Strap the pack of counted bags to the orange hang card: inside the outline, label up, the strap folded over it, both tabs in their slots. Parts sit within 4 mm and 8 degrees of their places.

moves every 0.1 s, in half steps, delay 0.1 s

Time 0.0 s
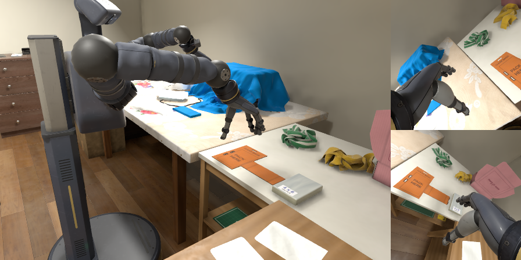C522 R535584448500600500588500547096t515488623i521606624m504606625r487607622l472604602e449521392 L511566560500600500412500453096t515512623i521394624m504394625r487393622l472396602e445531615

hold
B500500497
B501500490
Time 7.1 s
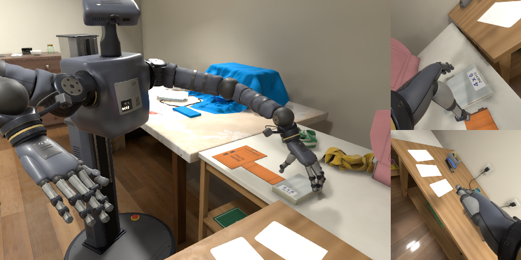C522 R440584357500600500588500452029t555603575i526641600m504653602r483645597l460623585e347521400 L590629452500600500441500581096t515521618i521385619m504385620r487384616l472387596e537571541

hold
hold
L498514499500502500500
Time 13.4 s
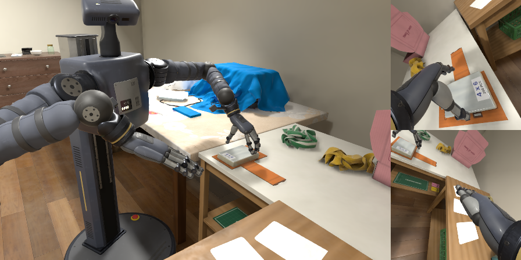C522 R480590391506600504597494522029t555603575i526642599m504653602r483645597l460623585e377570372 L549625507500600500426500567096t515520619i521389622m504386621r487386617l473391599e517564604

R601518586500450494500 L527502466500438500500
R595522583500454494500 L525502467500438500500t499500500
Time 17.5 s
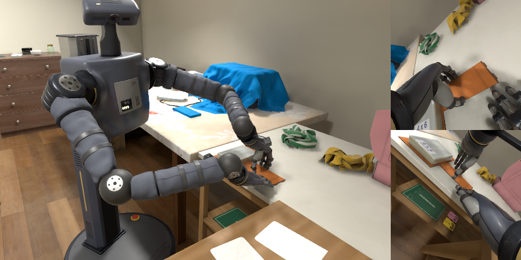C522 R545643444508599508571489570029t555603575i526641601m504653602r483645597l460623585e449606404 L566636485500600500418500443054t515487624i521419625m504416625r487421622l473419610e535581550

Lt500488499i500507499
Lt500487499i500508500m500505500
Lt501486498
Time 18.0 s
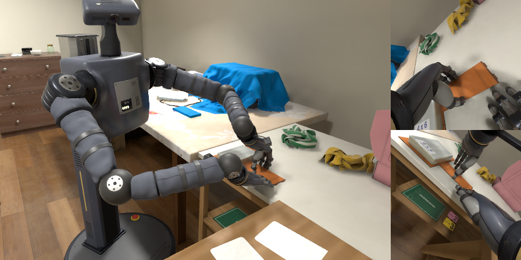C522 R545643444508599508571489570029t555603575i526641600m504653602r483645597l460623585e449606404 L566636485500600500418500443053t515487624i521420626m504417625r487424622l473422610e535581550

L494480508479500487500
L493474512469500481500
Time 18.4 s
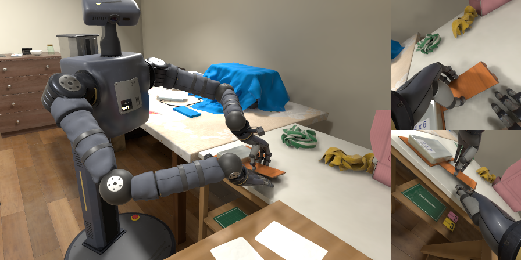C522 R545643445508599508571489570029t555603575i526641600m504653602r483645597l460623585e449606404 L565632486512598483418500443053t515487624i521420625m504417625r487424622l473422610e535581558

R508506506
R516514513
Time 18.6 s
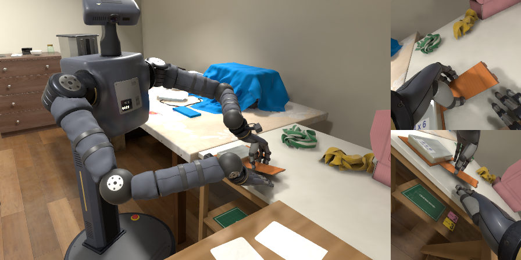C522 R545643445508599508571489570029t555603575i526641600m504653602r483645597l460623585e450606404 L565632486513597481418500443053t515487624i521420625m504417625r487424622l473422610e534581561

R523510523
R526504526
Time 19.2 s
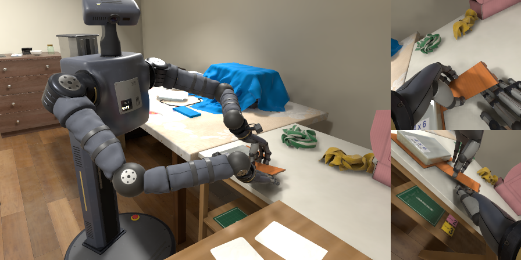C522 R552645452507599508571489570029t555603575i526641600m504653603r483645597l460623585e456605411 L565632486513597481418500443053t515487624i521420625m504417625r487424622l473422610e534581560

R502498501
hold
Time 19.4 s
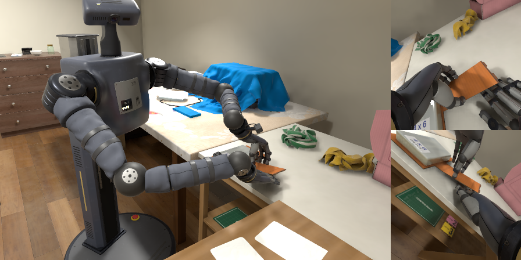C522 R552645452508599508571489570028t555603575i526641600m504653603r483645597l460623585e457604411 L565632486513597481418500443053t515487624i521420625m504417625r487424622l473422610e534581560

Rm501501499
hold
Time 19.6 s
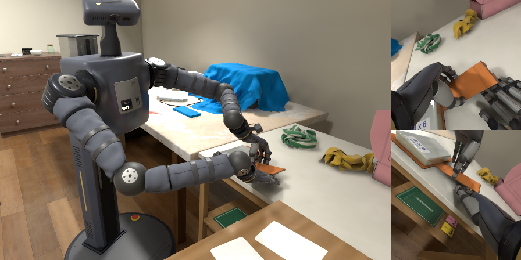C522 R553645452508599508571489570029t555603575i526641600m504653603r483645597l460623585e457604412 L565632486513597481418500443053t515487624i521420625m504417625r487424622l473422610e534581561

Rm500502498 Lt501487498i499507499m500504499r500498500l500498500
Lt499504501i500491500m500490499r500484500l500487498
Lt501525497i500475496m500473495r500472498l498470490
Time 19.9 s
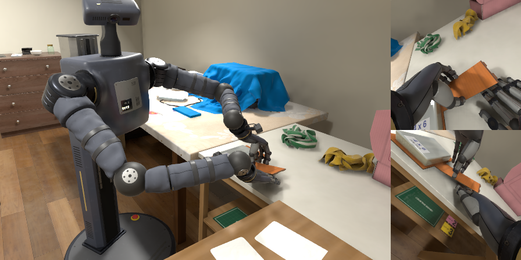C522 R553645452508599508571489570029t555603575i526641600m505654602r483645597l460623585e457604412 L565632486513597481418500443054t515487624i521419625m504417625r487423622l472421610e534581561

Lt501536493i500468494m500467493r500461492l499470488
Lt499532491i500471491r500473492l501480489
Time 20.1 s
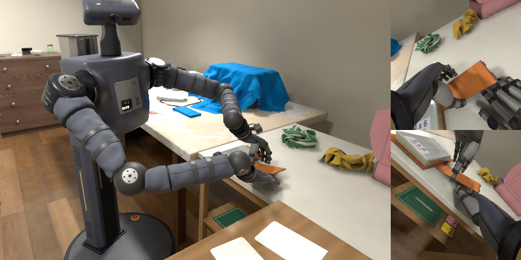C522 R553645452508599508571489570029t555603575i526641600m504654601r483645597l460623585e457604412 L565632486513597481418500443084t516500624i521404624m504399623r487403621l471401604e534581560

Lt498518492m500487495r500484494l501490493
Rm500499500 Ll501495496
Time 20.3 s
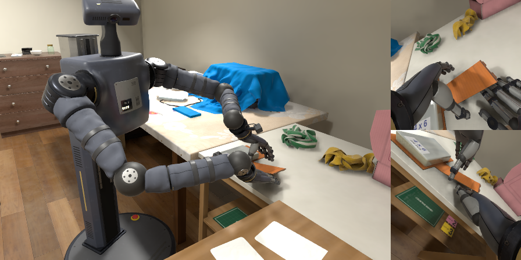C522 R553645452508599508571489570029t555603575i526641600m504654601r483645597l460623585e457604412 L565632486513597481418500443096t515521618i521385618m504384619r487383615l472389598e534581560

Lt500503498l499494495
L498494504
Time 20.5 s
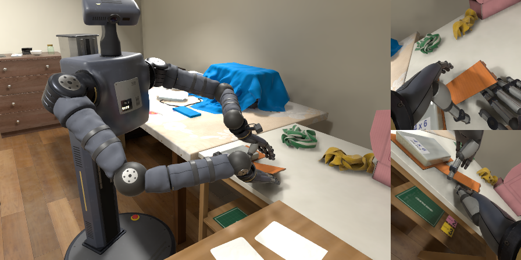C522 R553645452508599508571489570029t555603575i526641600m504653602r483645597l460623585e457604411 L565632486513597481418500443096t514525615i521382616m504381617r487380614l472386595e534581560

Rm500500501 L495476507
Rm500501500 L491458516500504500500
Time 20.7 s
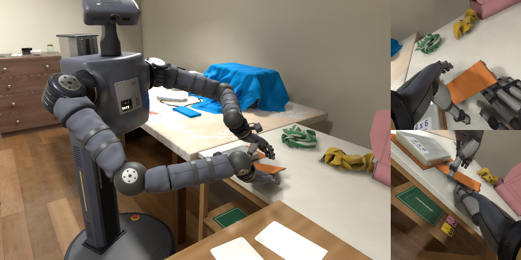C522 R553645452508599508571489570029t555603575i526641600m504653602r483645597l460623585e457604412 L565631486513597481418500443096t515526615i521381616m504380617r487380614l472383593e534581561

L486450529500516500500
L483456541500530500500
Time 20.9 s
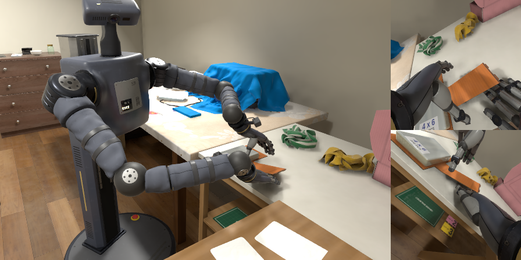C522 R553645452508599508571489570029t555603575i526641600m504654602r483645597l460623585e457604411 L564626488512597481416500446096t515526615i521381616m504380617r487380614l472383593e534579563

L483476551502546501500e480466594
Rm500501499 L484494558503558499500e465464613
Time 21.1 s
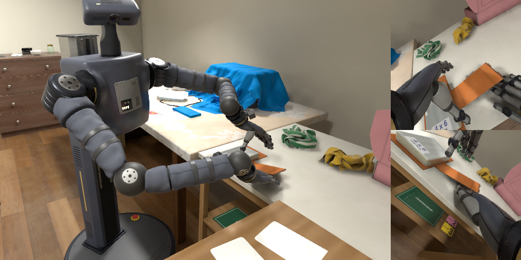C522 R553645452508599508571489570029t555603575i526641600m504654602r483645597l460623585e457604412 L562621493510597480409500458096t515526615i521381616m504380617r487380614l472383593e533576570

L483500560500562500500
Rm500499500 L482502559502564501500
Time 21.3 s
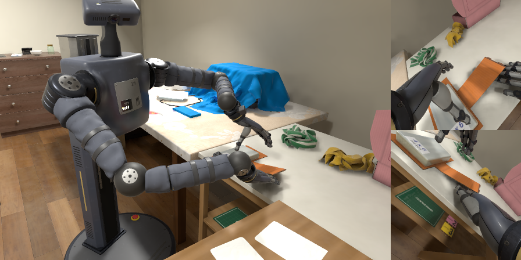C522 R553645452508599508571489570030t555603575i526641600m504654601r483645597l460623585e457604411 L560621500505598479402501480096t515526615i521381616m504380617r487380614l472383593e530572583

Rm500499501 L482502558502564501500
Rm500499501 L483502556500562500500
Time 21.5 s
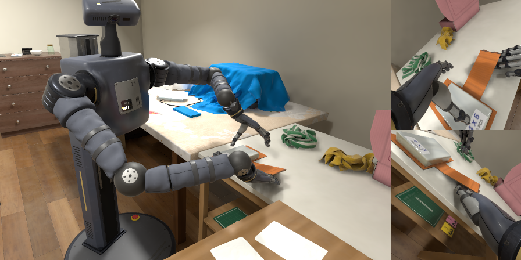C522 R553645452508599508571489570029t555603575i526641600m504653602r483645597l460623585e457604411 L558621506500598479400501505096t515526615i521381616m504380617r487380614l472383593e523569595

Rm500500499 L482504558500562500500
L482504558502562501500
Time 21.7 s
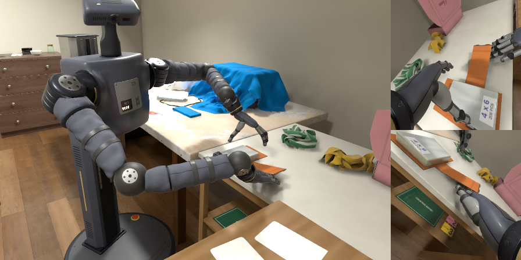C522 R553645452508599508571489570029t555603575i526641600m504653603r483645597l460623585e457604411 L555622512495598480404500528096t515526615i521381616m504380617r487380614l472383593e516565605

Rm500501499 L486502555502560501500
Rm500500501 L487502551500558500500
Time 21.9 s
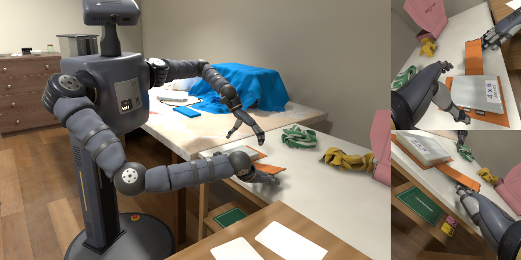C522 R553645452508599508571489570029t555603575i526641600m504652602r483645597l460623585e457604411 L553622519490598483413500550096t515526615i521381616m504380617r487380614l472383593e509561612

Rm500501500 L486508548501558498500
L487516547501554498500
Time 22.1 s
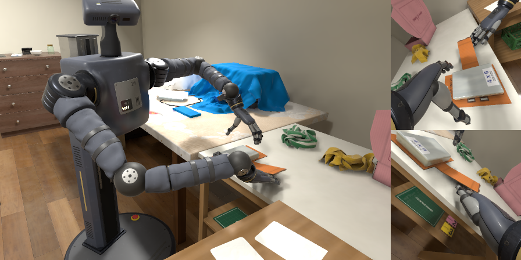C522 R553645452508599508571489570029t555603575i526641600m504653603r483645597l460623585e457604411 L552623525487598486426500567096t515526615i521381616m504380617r487380614l472383593e503559616

Rm500500499 L491530533500536500500
Rm500501498 L495540513500516500500
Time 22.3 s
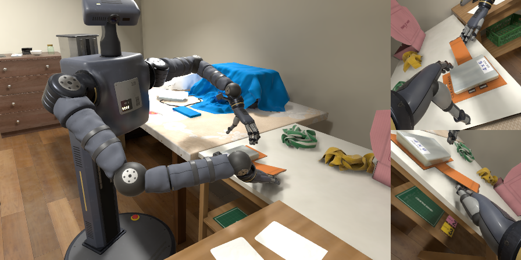C522 R553645452508599508571489570029t555603575i526641600m504654602r483645597l460623585e457604411 L551625530485598488439500580096t515526615i521381616m504380617r487380614l472383593e500557618

Rm500501499 L497538501
Ri500500499m500501499 L500526500500502500500
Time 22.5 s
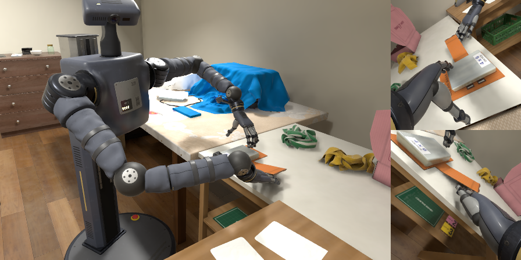C522 R553645452508599508571489570029t555603575i526641600m504653602r483645597l460623585e457604411 L550630530484598489443500582096t515526615i521381616m504380617r487380614l472383593e501558618

Rm500499501 L499512502
L497504501
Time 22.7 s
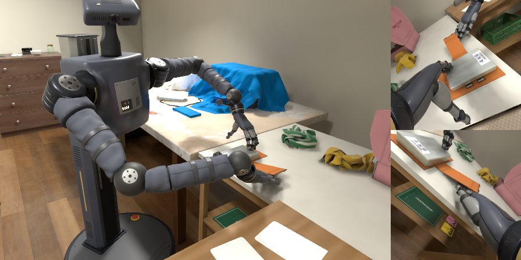C522 R553645452508599508571489570029t555603575i526640601m504654602r483645597l460623585e457604411 L550632530485598488443501582096t515526615i521381616m505380616r487380614l472383593e501559618

Ri501504495
Lm499501501
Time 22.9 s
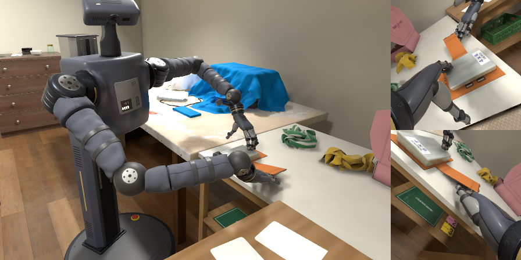C522 R552645452508599508571489570028t555603575i526639602m504653603r483645597l460623585e457604411 L550632530485598488443501582096t515526615i521381616m504379616r487380614l472383593e501558618

R500498500m500501499
R505484509501494498500 Lm499501502
R510466517504488495500i500503496
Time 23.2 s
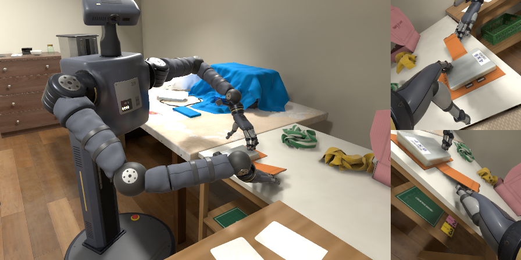C522 R552645452508599508571489570028t555603575i527640601m504653602r483645597l460623585e457604411 L550632530485598488443501582096t515526615i521381616m504379616r487380614l472383593e501558618

R505448528504484495500 L500504500m500502502
R495434537500484496500 Lm500502501
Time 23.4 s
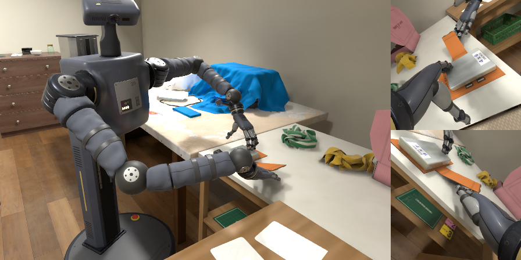C522 R554641454509599510567487573029t555603575i527641601m504653602r483645597l460623585e459603412 L550631530485598488443501582096t515526615i521381616m504379617r487380614l472383593e501558618

R480430548498486495500
R464436559496488494500
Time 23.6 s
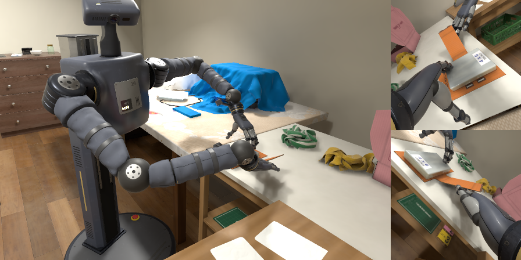C522 R553634458510599510562485577029t555603575i526640601m504654602r483645597l460623585e460601412 L550631530485598488443502582096t515526615i521381616m504380617r487380614l472383593e501558618

R453448571496488494500i501503495e497496492
R448462578496486494500i501504495
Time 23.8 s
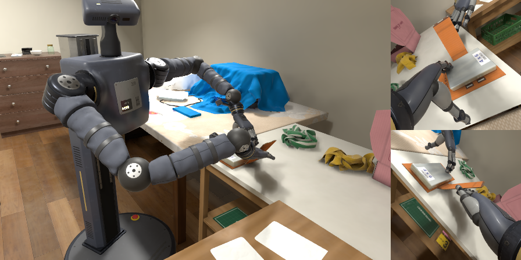C522 R549627464512599509558485580029t555603575i526640601m504654602r483645597l460623585e460601411 L550632530485598488443502582096t515526615i521381616m504380617r487380614l472383593e501558618

R450480572497488497500i502504494
R458492565497490497500i502504494
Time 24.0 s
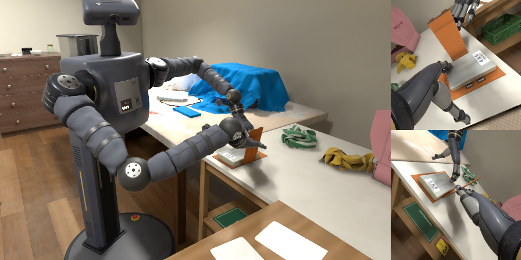C522 R544622472515599508554485583029t555603575i526641600m504654602r483645597l460623585e460600411 L550632530485598488443502582096t515526615i521381616m504380617r487380614l472383593e501558618

R461504562499492497500i502503494 Lm499502501
R459518561501494498500i501503494
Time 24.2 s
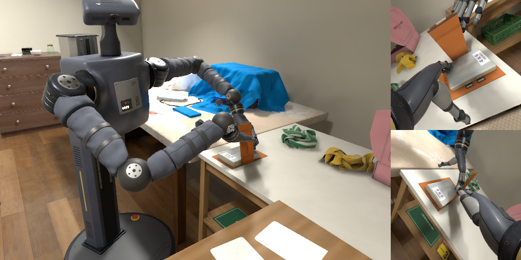C522 R539621480516598508551485585030t555603575i526642599m504654602r483645597l460623585e460602412 L550632530485598488443502582096t515526615i521381616m504380617r487380614l472383593e501558618

R462534555i501503494
R466546549i501503494
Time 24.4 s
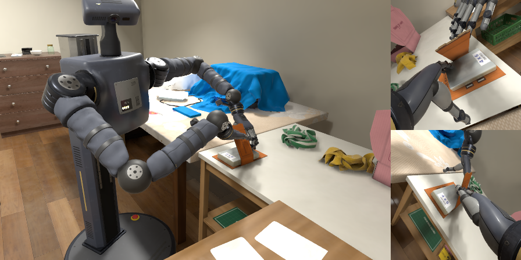C522 R534623486516598508549485586030t555603575i526643598m504654602r483645597l460623585e459604414 L550632530485598488443502582096t515526615i521381616m504380617r487380614l472383593e501558618

R476550536i502503493
R485548520i502503493
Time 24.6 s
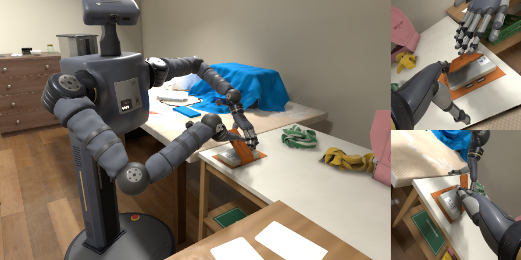C522 R531628492516598508548485586030t555603575i526643597m504654602r483645597l460623585e457608416 L550632530485598488443502582096t515526615i521381616m504380617r487380614l472383593e501558618

R492542510i501502494
R498534506i501499499 L500502500
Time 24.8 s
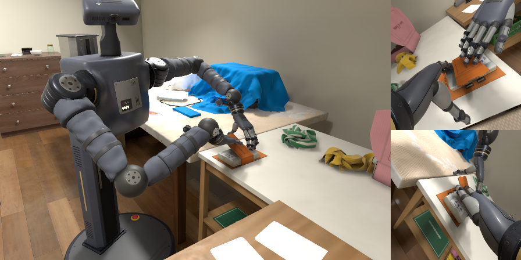C522 R529633495516598508548485586031t555603575i527646593m504654602r483645597l460623585e455610417 L550632530485598488443502582096t515526615i521381616m504380617r487380614l472383593e501558618

R499520502i499499504m500499501 L500490496
R500506500i499498506 L498476488504500500500
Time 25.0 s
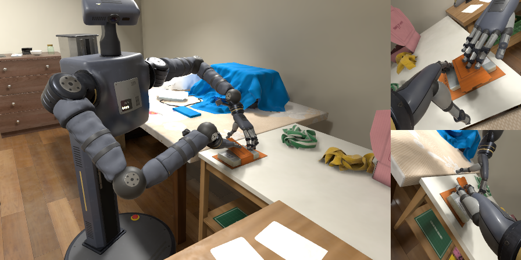C522 R528637495516598508548485586032t555603575i528646590m504654601r483645597l460623585e454612418 L550631530485598488443501582096t515526615i521381616m504380617r487380614l472383593e501558618

Ri499498505m500499501 L494478467504498491500m500500499
L488488445505498483500m501499499
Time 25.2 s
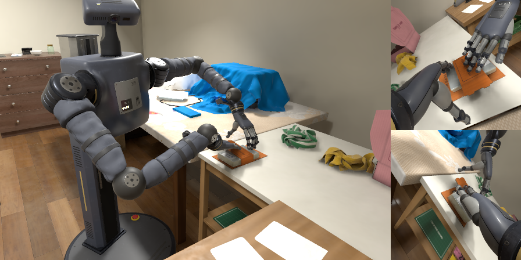C522 R528638495516598508548485586032t555603575i527646594m504654601r483645597l460623585e454612418 L550629529485598489443500582096t515526615i521381616m503382618r487380614l472383593e501558618

R500500500 L484498435507500479500
L486506436506500476500
